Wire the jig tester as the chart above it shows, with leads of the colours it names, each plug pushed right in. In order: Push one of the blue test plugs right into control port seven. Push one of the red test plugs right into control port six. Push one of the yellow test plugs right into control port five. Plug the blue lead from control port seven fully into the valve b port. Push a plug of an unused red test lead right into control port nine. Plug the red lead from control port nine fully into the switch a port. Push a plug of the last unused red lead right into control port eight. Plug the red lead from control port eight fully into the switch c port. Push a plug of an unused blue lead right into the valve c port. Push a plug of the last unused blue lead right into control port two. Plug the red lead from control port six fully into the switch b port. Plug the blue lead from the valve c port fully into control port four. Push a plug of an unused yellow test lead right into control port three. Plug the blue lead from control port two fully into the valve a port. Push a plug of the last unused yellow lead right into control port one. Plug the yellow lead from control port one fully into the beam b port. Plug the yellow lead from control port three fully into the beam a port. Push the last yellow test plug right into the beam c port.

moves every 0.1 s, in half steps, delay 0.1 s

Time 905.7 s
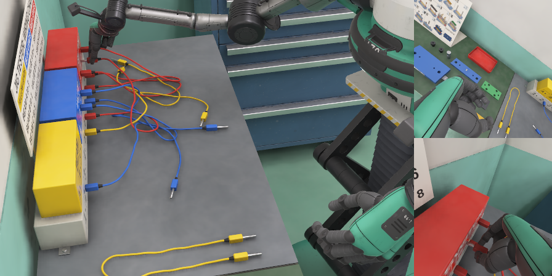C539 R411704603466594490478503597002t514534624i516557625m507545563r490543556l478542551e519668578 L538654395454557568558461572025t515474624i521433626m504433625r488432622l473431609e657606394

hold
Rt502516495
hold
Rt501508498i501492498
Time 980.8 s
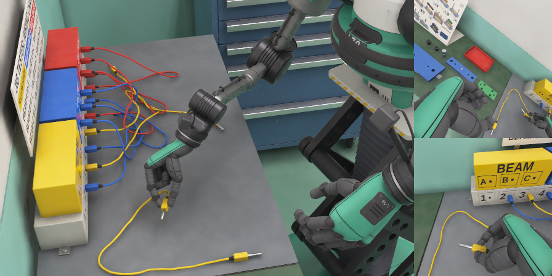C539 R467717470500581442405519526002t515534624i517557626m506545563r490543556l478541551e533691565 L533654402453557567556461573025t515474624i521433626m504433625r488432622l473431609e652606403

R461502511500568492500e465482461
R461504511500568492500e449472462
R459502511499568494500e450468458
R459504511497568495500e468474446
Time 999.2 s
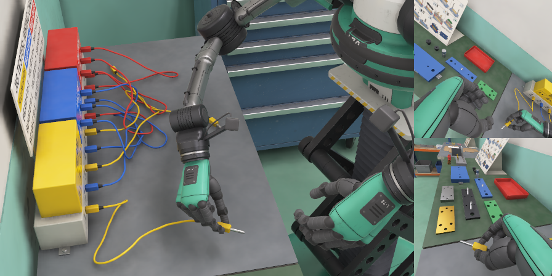C539 R496713451544588480455502411001t515537624i516560625m507545563r490542556l478542551e503666565 L532654402453557567556461573025t515474624i521433626m504433625r488432622l473431609e652606404

R456490541500566498500
R456492541500566498500
R454492541500568498500
R454492541500568500500e524524517
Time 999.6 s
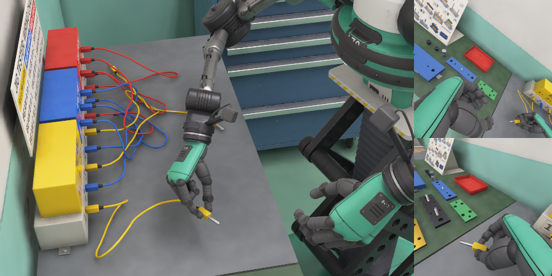C539 R487711458530587461420501440001t516537624i517560625m507545563r490543556l478542551e507669576 L532654402453557567556461573025t515474624i521433626m504433625r488432622l473431609e652606403

R454494541502568500500e522522505
R453494539502568500500e519522494
R453494539502568500500e519524484
R455494537502568500500e517524474
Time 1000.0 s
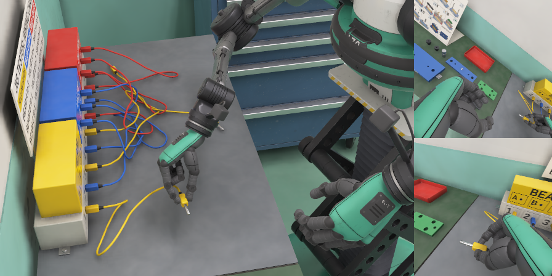C539 R476709466509587452401501483001t516537624i517560625m507545563r490543556l478542551e512674578 L532654401453557567556461573025t515474624i521433626m504433625r488432622l473431609e652606404

R455496537502568498500e513522464
R453496537502568500500e509518457
R455498537502568500500e505516450
R455496537502570500500e504512444
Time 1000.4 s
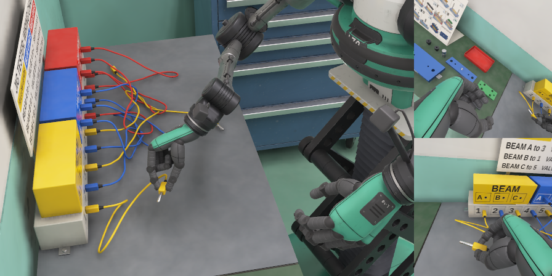C539 R466707474486587452404500529001t516537624i517560625m507545563r490543556l478542551e514678573 L533654401453557567556461573025t515474624i521433626m504433625r488432622l473431609e652606404

R454496535502570498500e502508436
R454496535503568497500e499502433
R454496533503568497500e497496429
R452496531503568497500e494490426
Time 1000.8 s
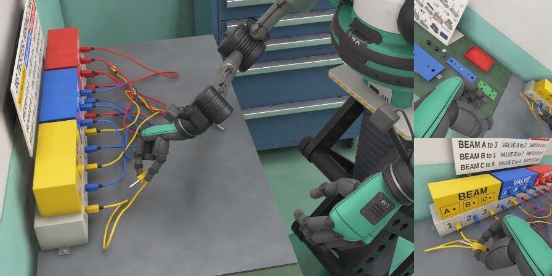C539 R456706482465587464428500570001t516537624i517560625m507545563r490543556l478542551e515679562 L533654401453557567556461573025t515474624i521433626m504433625r488432622l473431609e652606404

R451496529503568497500e491482422
R448498526503568497500
R447496520502558500500
R449498509502542500500
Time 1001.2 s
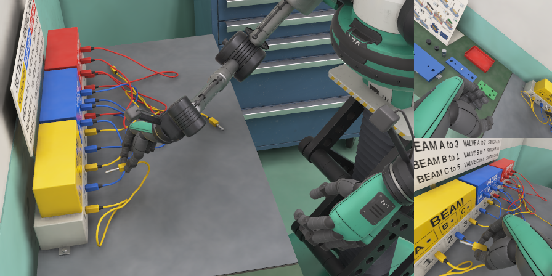C539 R446704489453587485468499595001t516537624i517560625m507545563r490543556l478542551e513676547 L532654402453557567556461573025t515474624i521433626m504433625r488432622l473431609e652606404

R462498502502526500500
R481500498
hold
hold
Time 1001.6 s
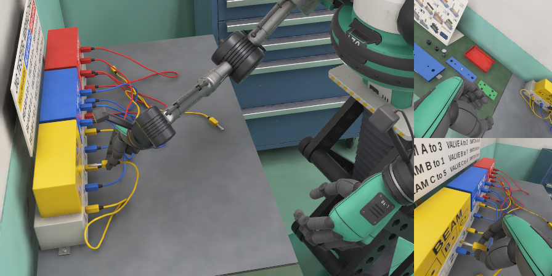C539 R438704490451587496490499599001t516537624i517560625m507545563r490543556l478542551e511670536 L532654401453557567556461573025t515474624i521433626m504433625r488432622l473431609e652606404

Rt504517494
hold
hold
hold
